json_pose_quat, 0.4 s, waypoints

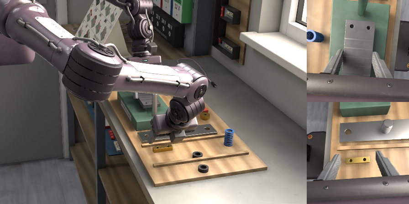R 461 -202 58, -2 66 -75, 100 4 1, 70. L 481 53 78, 0 -37 -93, -100 -1 0, 56. Base. Camera 60 -1318 698, 28 87 -41, 95 -30 3
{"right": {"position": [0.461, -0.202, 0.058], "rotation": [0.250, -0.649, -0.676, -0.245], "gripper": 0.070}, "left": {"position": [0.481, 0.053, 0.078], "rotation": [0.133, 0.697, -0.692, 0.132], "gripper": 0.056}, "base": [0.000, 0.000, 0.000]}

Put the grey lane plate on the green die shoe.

{"right": {"position": [0.458, -0.197, 0.029], "rotation": [0.251, -0.648, -0.676, -0.244]}, "left": {"position": [0.481, 0.054, 0.080], "rotation": [0.133, 0.697, -0.692, 0.133], "gripper": 0.046}}
